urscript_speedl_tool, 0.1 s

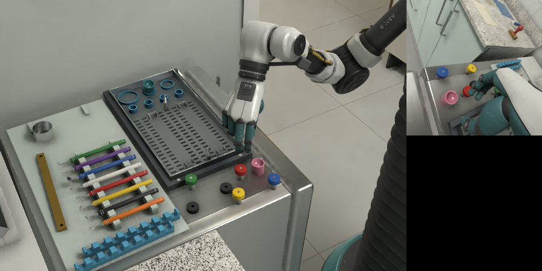R 88 824 909, -1 100 0, -35 0 -94, 37, tips 15 21 124, 24 73 125, 6 73 125, -10 41 66, -21 39 60. Base. Camera 901, -1 67 75, 100 1 0

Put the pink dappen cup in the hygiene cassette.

speedl(in_tool([0.079, 0.040, 0.036, 0.00, -0.01, -0.20]), a=5)
rq_move(157)
set_thumb([0.000, 0.000, 0.000])
set_index([0.000, 0.000, 0.000])
set_middle([0.000, 0.000, 0.000])
set_ring([0.000, 0.000, 0.000])
set_little([0.000, 0.000, 0.000])
set_base([0.000, 0.000, 0.00])
